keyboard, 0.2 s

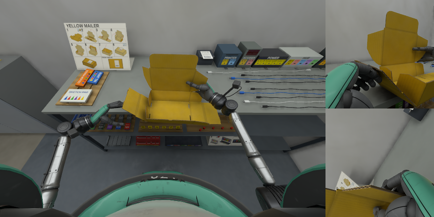R 132 366 439, -96 -14 25, 22 23 95, 0, tips 14 44 122, 22 55 121, 0 59 127, -14 69 122, -27 74 109. L -194 454 293, 83 55 12, -24 53 -81, 71, tips 15 -4 124, 21 -90 125, 4 -90 125, -13 -90 121, -27 -90 109. Base. Head 0 50. Camera 1360, 0 80 60, 100 0 0

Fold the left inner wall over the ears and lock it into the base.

L> x1
